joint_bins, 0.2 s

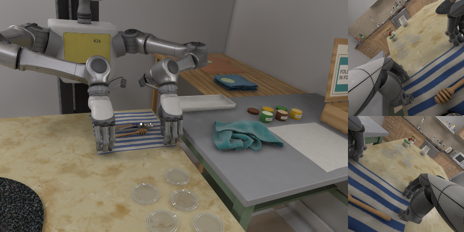R joints 89 46 -86 106 57 -77 93, 714 -78 780, -1 0 -100, 99 -13 -1, 40, tips 14 23 134, 25 78 136, 6 79 135, -11 80 131. L joints 82 51 -77 102 58 -67 68, 742 122 781, -1 0 -100, -99 14 1, 39, tips 14 -23 134, 25 -78 136, 6 -78 135, -11 -80 131. Torso joints 466. Base. Camera 1417 -284 1245, -76 48 -44, 48 87 13

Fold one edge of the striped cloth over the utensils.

128 127 125 127 127 130 129 98 128 128 128 128 128 128 128 128 128 128 128 128 127 127 127 127 127 129 128 96 128 128 128 128 128 128 128 128 128 128 128 128 127 128 128 128
